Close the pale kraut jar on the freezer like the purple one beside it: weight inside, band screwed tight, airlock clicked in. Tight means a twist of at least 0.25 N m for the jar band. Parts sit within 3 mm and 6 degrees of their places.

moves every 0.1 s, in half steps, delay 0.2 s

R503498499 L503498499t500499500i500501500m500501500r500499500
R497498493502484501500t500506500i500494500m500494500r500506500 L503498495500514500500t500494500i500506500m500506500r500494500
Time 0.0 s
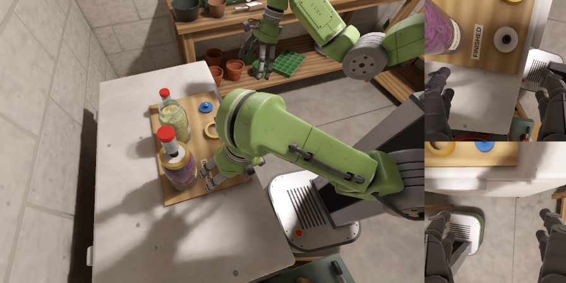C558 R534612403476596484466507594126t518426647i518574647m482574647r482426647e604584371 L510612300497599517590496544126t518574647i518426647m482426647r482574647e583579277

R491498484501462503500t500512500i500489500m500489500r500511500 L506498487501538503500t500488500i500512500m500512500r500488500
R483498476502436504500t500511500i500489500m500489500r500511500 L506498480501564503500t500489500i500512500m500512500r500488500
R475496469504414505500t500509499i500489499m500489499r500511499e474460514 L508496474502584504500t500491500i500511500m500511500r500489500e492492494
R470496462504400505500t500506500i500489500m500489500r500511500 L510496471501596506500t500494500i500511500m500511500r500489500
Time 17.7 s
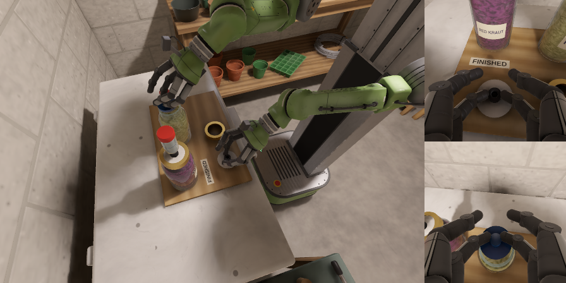C558 R461593343428559464456500590034t518475647i518525647m482514644r482486644e563567417 L507634321426560470462500593036t518526647i518474647m482484645r482515645e629583343

R502524501
R502522501
hold
hold
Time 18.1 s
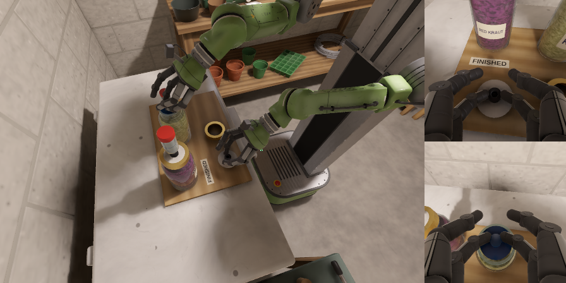C558 R462598343428559464456500590034t518475647i518525647m482514644r482487643e564568417 L507635321426560470462500593036t518526647i518474647m482484645r482515645e629583343

hold
R502498501t500503500i500497500m500506503r500493503 L503496502
Rt500505500i500495500
Rt500505500i500495500r500494503 L502496501
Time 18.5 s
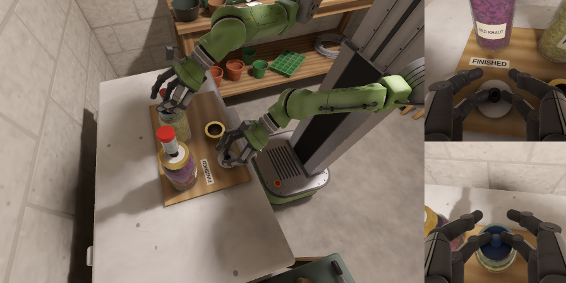C558 R462598343428559464456500590032t518476647i518524647m482516645r482485645e564568417 L507634321426560470462500593036t518526647i518474647m482484645r482515645e629583343

Rt500507498i500489497m500492498r500508498 L502496501
Rt500515494i500477491m500477491r500522491 L502494501
Rt500500501i500501500m500501500r500499500 L502492501
Rt500496502i500507503r500491503 L502474501
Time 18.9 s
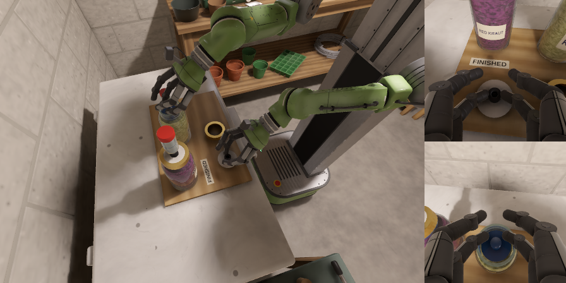C558 R462598343428559464456500590012t518485645i518513644m482511644r482489644e564568417 L507634321426560470462500593036t518526647i518474647m482484645r482515645e629583343

R503496502 L501454503
R507478507 L496434509500502500500
R516464519 L490422518500506500500
R533472547e534494535 L482414529500512500500e496488499
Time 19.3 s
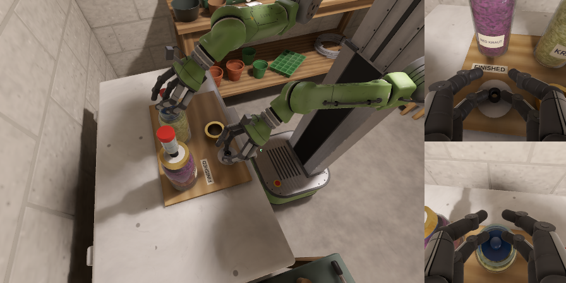C558 R462596343428559464455500590022t518481647i518519647m482518646r482481646e564568417 L506625322426560470463500593036t518526647i518474647m482484645r482515645e630581343

R548492574 L477410537500518500500
R557502590 L472412544500520500500
R559508594501500498500 L470414547500518500500
R554514595506500492500 L461422551500514500500
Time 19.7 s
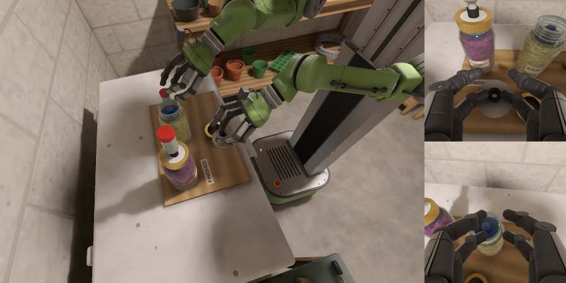C558 R471593357428559464455500590023t518481647i518519647m482519646r482481647e575569428 L501606329423560479474500597036t518526647i518474647m482484645r482515645e626578343

R544520595509500484500e549504538 L449434553500510500500
R533528590513500475500e527512521 L443452555500506500500e460496502
R526534583517500468500e507502505 L441466554500504500500e431488509
R521534572518500466500e491498496 L449476543e440490510
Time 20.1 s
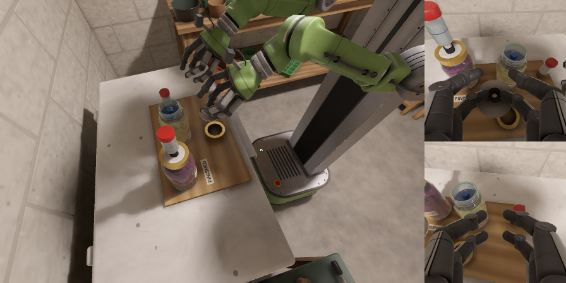C558 R482598380437571468455500589023t518481647i518519647m482519646r482481647e586570437 L489591342421559486482500598036t518526647i518474647m482484645r482515645e614575343

R515530563516498470500e481498492 L465484530e458494508
R510524548513498475500e481496492 L487492515e481498504
R511516534510500482500e483496493 L499496504e494500501
R508506517e489500495
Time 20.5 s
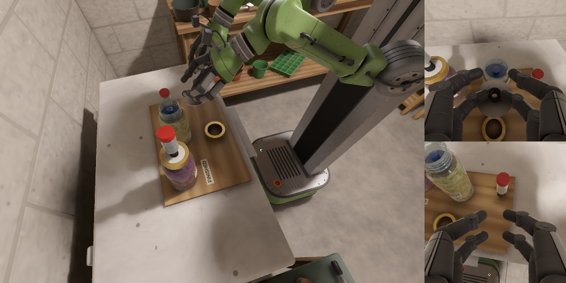C558 R484604391452584475454500589023t518481647i518519647m482519646r482481647e584569436 L482588348421560486482500598036t518526647i518474647m482484645r482515645e604574344

R504502505502500497500e494502498
Re494500498 L503498499
hold
L497500501
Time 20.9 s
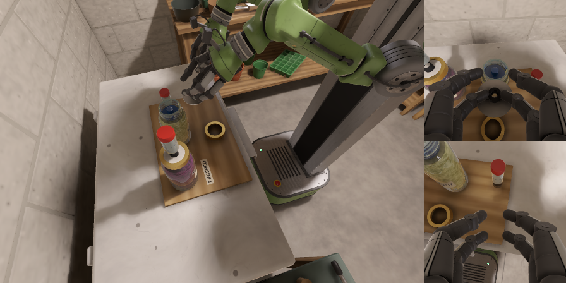C558 R485606394456587477454500589023t518481647i518519647m482519646r482481647e583569436 L482588348421560486483500598036t518526647i518474647m482484645r482515645e604574344

L479500495
L458500491
L442500489
L435502489
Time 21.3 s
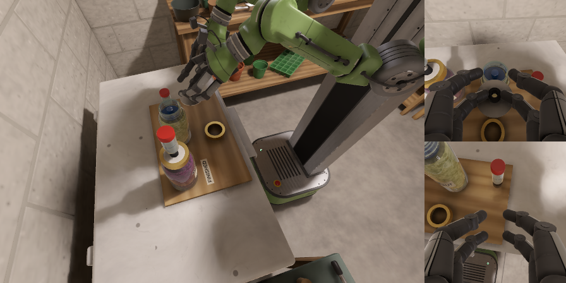C558 R485606394456587477454500589023t518481647i518519647m482519646r482481647e583569436 L477589347421560486483500598036t518526647i518474647m482484645r482515645e600574345

L437504489
L448506491
L470514494
L492520497
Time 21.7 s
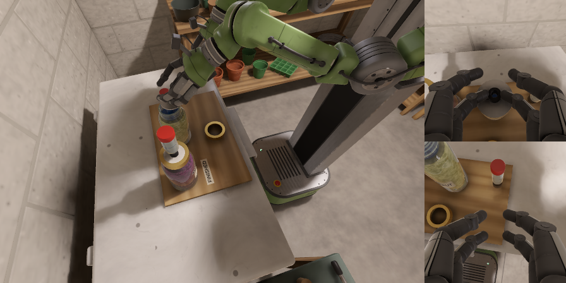C558 R485606394456587477454500589023t518481647i518519647m482519646r482481647e583569436 L464590344421560486483500598036t518526647i518474647m482484645r482515645e587572345

L503520499
L504520501
L504514501
hold
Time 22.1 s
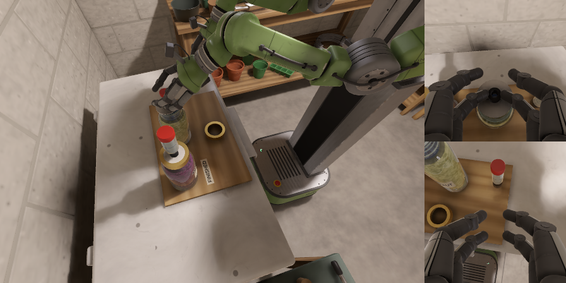C558 R485605394456587477454500589023t518481647i518519647m482519646r482481647e583569436 L462595344421560486483500598036t518526647i518474647m482484645r482515645e587573345

hold
hold
Rt500494500i500506500m500506501r500495500 Lm500509497r500491497
R502496501t500489500i500511500m500512501r500489500 Lm500501500r500499500
R502494501t500484500i500516500m500516500r500484500 Lt500501500i500499500m500499500r500501500
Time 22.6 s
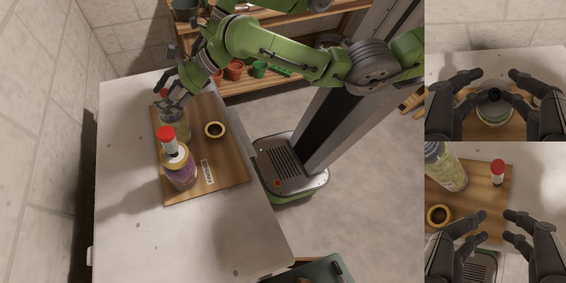C558 R485606394456587477454500589028t518478647i518522647m482521647r482478647e583569436 L463595344421560486483500598036t518526647i518474647m482484645r482516645e587574345

Rt500483500i500518500m500518500r500482500 Lt500502500i500498500m500498500r500501500
R503496499t500482500i500519500m500519500r500481500 Lt500503500i500497500m500498500r500502500
Rt500486500i500515500m500515500r500485500 Lt500504500i500496500m500497500r500502500
R503496499 Lt500508500i500492500m500484501r500514501
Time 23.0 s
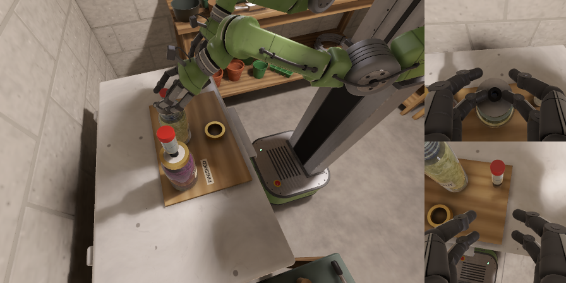C558 R485605394456587477454500589064t518460647i518539647m482539647r482461647e583569436 L463596344421560486483500598039t518528647i518473647m482482645r482518645e587574345

R502496497 L503496499t500511500i500489500m500476501r500519501
R506502485503496495500 L508480498t500508500i500492500m500473501
R509510470508492491500 L517466492t500503500m500478500
R511514452512486486500m500501500 L542472478m500495500
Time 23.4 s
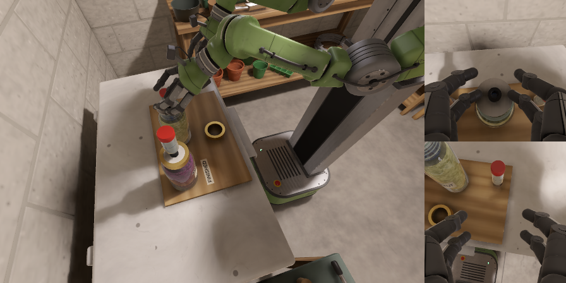C558 R486605393457587477453500588081t518452647i518548647m482548647r482452647e582569435 L463594344421560486483500598059t518538647i518463647m482463646r482533646e588573345

R515518440514482483500 L566488463m500504500r500502500
R518518435516482480500 L583498453m500508501
R519520433516480480500 L588502449
R519522430516480480500 L588508446499496502500
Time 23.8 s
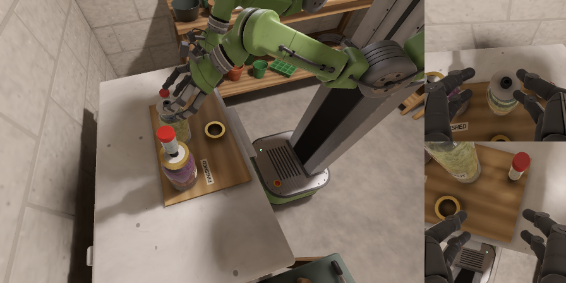C558 R489610379473595484441497581081t518451647i518548647m482549647r482452647e572566429 L478591336421560486483500599060t518538647i518462647m482460647r482537646e599574343

R518524432517480478500 L584514444499492502500
R515524433516480477500 L578526442499486502500
R515524433515480479500 L571536442498480503500
R517534436511482484500 L565544440497474505500
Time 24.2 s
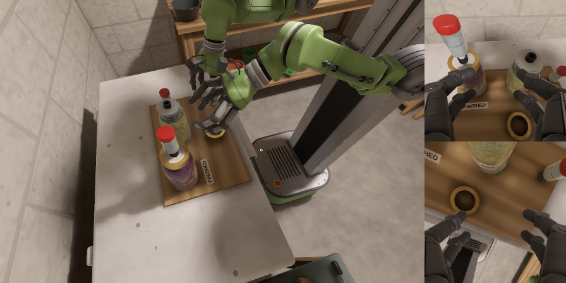C558 R493615366489599493430497572081t518451647i518548647m482549647r482452647e560561417 L494594325421559482477500597060t518538647i518462647m482462647r482537646e617576343

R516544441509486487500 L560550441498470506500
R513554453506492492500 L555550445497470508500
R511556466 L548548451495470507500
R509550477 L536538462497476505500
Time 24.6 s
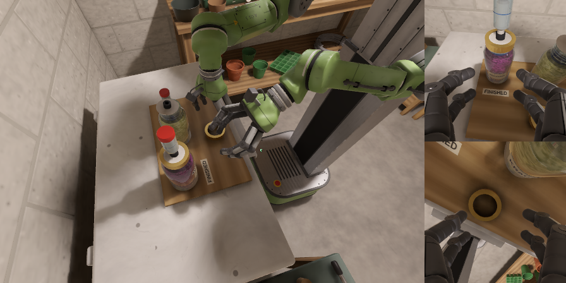C558 R496624353500600501423500564081t518451647i518548647m482549647r482452647e552559406 L507604312424555465458500591060t518538647i518462647m482462647r482538646e630578345

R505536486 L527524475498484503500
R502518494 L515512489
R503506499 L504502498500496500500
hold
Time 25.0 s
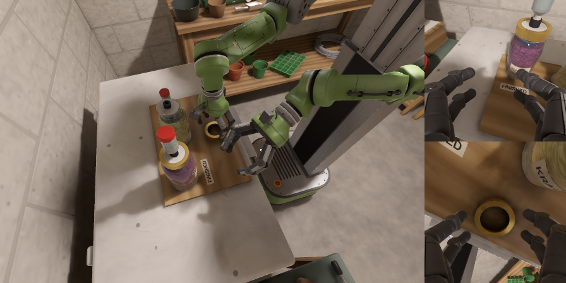C558 R497633349500600501423500564081t518451647i518548647m482549647r482452647e552562403 L513610305428552455447500585060t518538647i518462647m482462647r482538646e634579346

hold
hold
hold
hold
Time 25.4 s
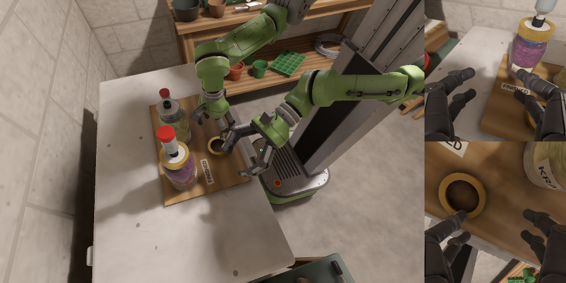C558 R497633349500600500423500564081t518451647i518548647m482549647r482452647e552562403 L512611305428553455446500584060t518538647i518462647m482462647r482538646e634580346

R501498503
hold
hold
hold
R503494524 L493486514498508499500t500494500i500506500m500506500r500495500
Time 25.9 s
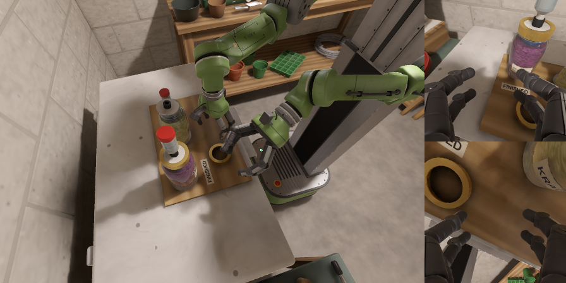C558 R497633349500600500423500564081t518451647i518548647m482549647r482452647e552562403 L512610305428553455446500584060t518538647i518462647m482462647r482538646e634580346

R506488548 L482470526499514497500t500489500i500511500m500511500r500489500
R507484571 L472454541501520498500t500492499i500513498m500512498r500488499
R505482588 L465444551501526498500t500499500i500501500m500501500r500499500
R503480599 L459438557501530496500t500498500i500502500m500503500r500498500
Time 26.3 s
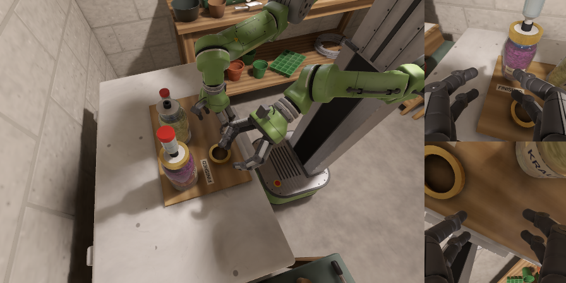C558 R498631358500600500423500564081t518451647i518548647m482549647r482452647e556563410 L508605310425554461454500589043t518529647i518471647m482470647r482529646e631578345

R500478599 L456438557501530496500t500490498i500513497m500514497r500487497
R494480593 L448446559502526497500t500477492i500532488m500532488r500468488
R489482583 L439456557502522497500t500497499i500505499m500505499r500496499
R489486565 L433470556501516498500t500507502i500489503m500489503r500510503e431490494
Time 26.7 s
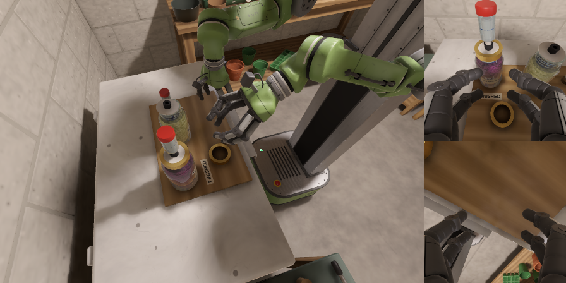C558 R497626381500600499423500564081t518451647i518548647m482549647r482452647e562564421 L496592324420556479476501597009t518515642i518490641m482490641r482510641e622576344

R493490546e504502515 L427480554501512498500t500513505e427488496
R497494525 L422492553
L423500552r500504501
L427502547
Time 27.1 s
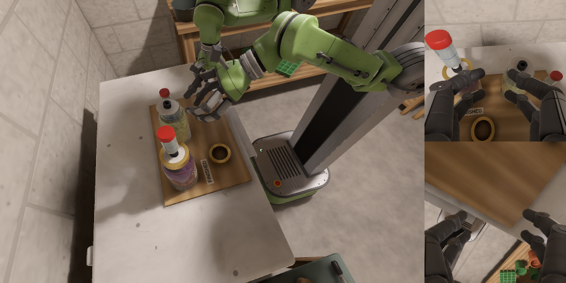C558 R495624389500600500423500564081t518451647i518548647m482549647r482452647e564564425 L479589336420558485483501598037t518527647i518474646m482474646r482526646e606574343

L436504541
L450502531
L465502522
L485500511
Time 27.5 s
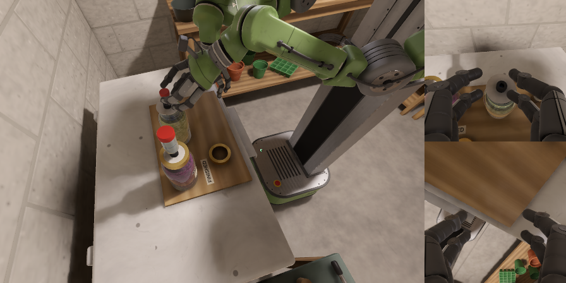C558 R495624389500600500423500564081t518451647i518548647m482549647r482452647e564564425 L467589343420558485483501598038t518527647i518473646m482473646r482527646e592573345

hold
hold
hold
hold
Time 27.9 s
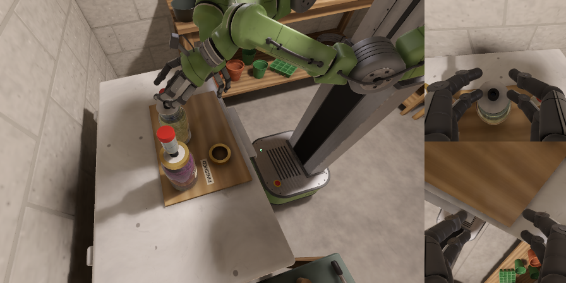C558 R495624389500600500423500564081t518451647i518548647m482549647r482452647e564564425 L465589345420558485483501598038t518527647i518473646m482473646r482527646e589573346

hold
R503500499
R501500498
hold
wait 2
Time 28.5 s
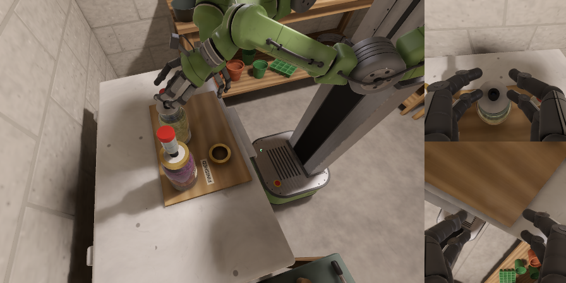C558 R495624389500600500423500564081t518451647i518548647m482549647r482452647e564564425 L465589345419558486483500598038t518527647i518473646m482473646r482527646e590573346

L497510498
L492522494
L493526495
L498520499
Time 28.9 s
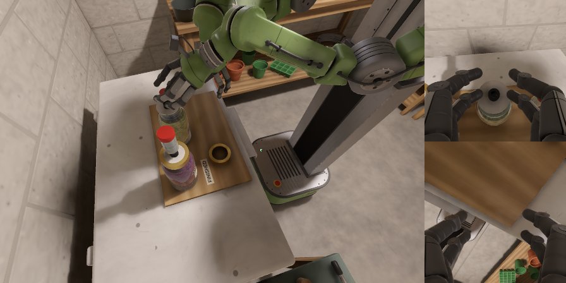C558 R495624389500600500423500564081t518451647i518548647m482549647r482452647e564564425 L464592344420558485483501598038t518527647i518473646m482473646r482527646e589573345

L502510501
hold
L503500499
hold
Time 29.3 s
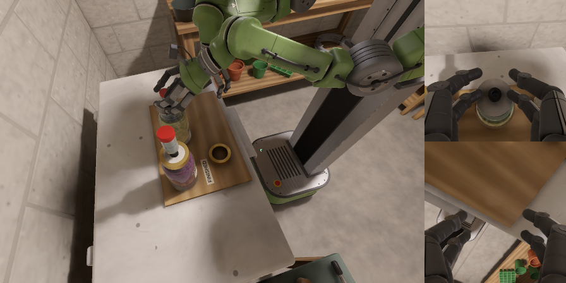C558 R495624389500600500423500564081t518451647i518548647m482549647r482452647e564564425 L463595344419557485483500598038t518527647i518473646m482473646r482527646e589574345

Lm500509500r500491500
Lm500515497r500484497
Lm500517494r500482494
Lm500517493r500483493
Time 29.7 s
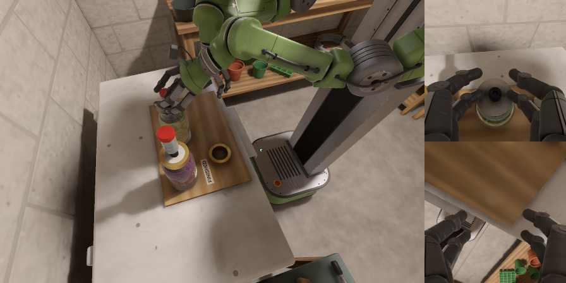C558 R495624389500600500423500564081t518451647i518548647m482549647r482452647e564564425 L463595344419558486483500598038t518527647i518473646m482479646r482520646e589574345

Lm500517493r500483493
Lm500517493r500483493
hold
hold
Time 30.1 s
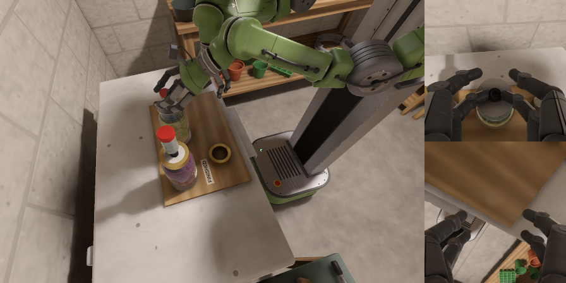C558 R495624389500600500423500564081t518451647i518548647m482549647r482452647e564564425 L463595344419557486483500598038t518527647i518473646m482484644r482515644e589574345

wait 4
L504496501
hold
L503498499
hold
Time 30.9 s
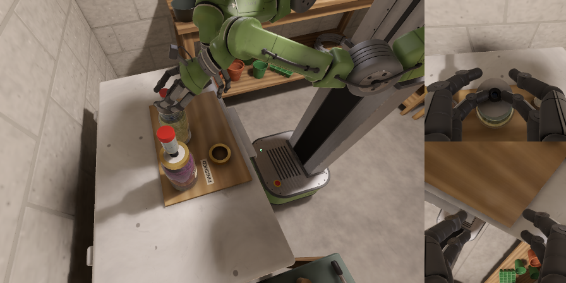C558 R495624389500600500423500564081t518451647i518548647m482549647r482452647e564564425 L463595344419557486483500598038t518527647i518473646m482484644r482515644e589574345

hold
L503492499
L503486499501500498500
L503488499502500494500
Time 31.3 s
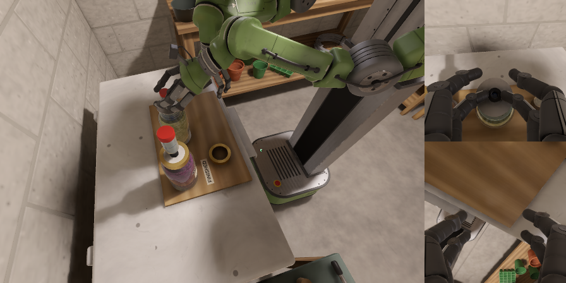C558 R495624389500600500423500564081t518451647i518548647m482549647r482452647e564564425 L463595344420558486483500598038t518527647i518473646m482484644r482515644e589574345

L502494501501500491500
L502496501501500491500
L502496501501500491500
L502498501501500491500
